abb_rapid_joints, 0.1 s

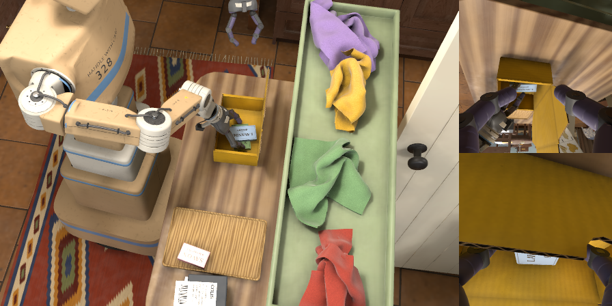R joints 86 -1 -110 79 -51 -30 55, 498 -3 31, 51 19 -84, -35 94 0, 80, tips 0 -48 146, 0 49 146. L joints 102 61 -99 105 -55 16 -16, 443 257 175, 23 -53 -82, 92 40 0, 40, tips 0 28 146, 0 -28 146. Torso joints 467. Base. Camera 696 -937 1646, -12 46 -88, 97 26 1
T_ROB_R: MoveAbsJ [86.4,-0.8,-110.3,79.0,-50.7,-29.9,55.0], vmax, fine, tool0;
T_ROB_R: g_MoveTo 80.2;
T_ROB_R: Set_thumb [0.0,-48.0,145.6];
T_ROB_R: Set_index [0.0,48.8,146.3];
T_ROB_L: MoveAbsJ [101.8,61.0,-98.7,105.4,-54.9,16.3,-16.0], vmax, fine, tool0;
T_ROB_L: g_MoveTo 39.7;
T_ROB_L: Set_thumb [0.0,28.2,145.9];
T_ROB_L: Set_index [0.0,-28.1,146.1];
Set_torso [466.8];
Set_base [0.0,0.0,0.0];

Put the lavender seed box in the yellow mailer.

T_ROB_R: MoveAbsJ [86.6,-0.7,-110.1,79.2,-50.9,-29.9,55.1], vmax, fine, tool0;
T_ROB_R: g_MoveTo 75.0;
T_ROB_R: Set_thumb [0.0,-45.0,145.6];
T_ROB_R: Set_index [0.0,43.8,146.3];
T_ROB_L: MoveAbsJ [101.8,61.0,-98.7,105.5,-54.9,16.3,-16.0], vmax, fine, tool0;
T_ROB_L: g_MoveTo 39.6;
T_ROB_L: Set_index [0.0,-28.2,146.0];
